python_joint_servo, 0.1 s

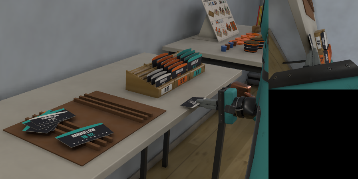R joints 80 -6 140 93 75 -43, 351 -417 4, 99 -6 -14, 14 -1 99, 0. Camera 16 602 430, 48 -81 -34, -86 -51 2
arm.servo_j([1.401, -0.110, 2.442, 1.630, 1.311, -0.754])
arm.gripper.move(0.000)

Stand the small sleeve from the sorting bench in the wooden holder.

arm.servo_j([1.401, -0.114, 2.439, 1.628, 1.311, -0.746])
